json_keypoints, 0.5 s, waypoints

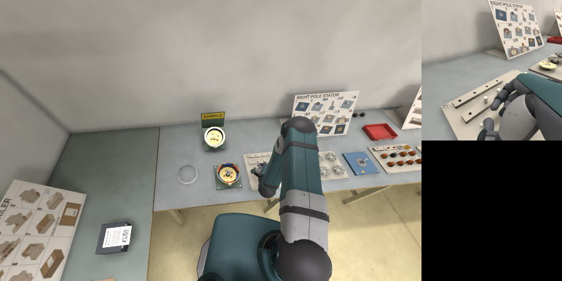R 512 39 839, 43 50 -75, 76 -65 1, 7, tips 17 31 106, 18 63 108, 6 43 74. Base. Head 14 55. Camera 10 190 1758, 56 14 -82, 24 -97 0
{"arm": {"points": [460.5, -20.5, 929.8, 501.8, 47.9, 839.2, 522.5, 30.2, 839.4], "thumb": [17.3, 30.7, 106.3], "index": [17.9, 63.0, 108.0], "middle": [5.8, 42.9, 74.4]}, "base": [0.0, 0.0, 0.000], "head": [0.244, 0.959]}

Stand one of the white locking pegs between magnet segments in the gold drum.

{"arm": {"points": [457.9, -21.7, 892.9, 503.3, 49.7, 806.7, 523.3, 31.2, 806.3], "thumb": [17.2, 30.6, 106.3], "index": [17.9, 62.6, 107.9], "middle": [5.9, 43.1, 74.2]}}
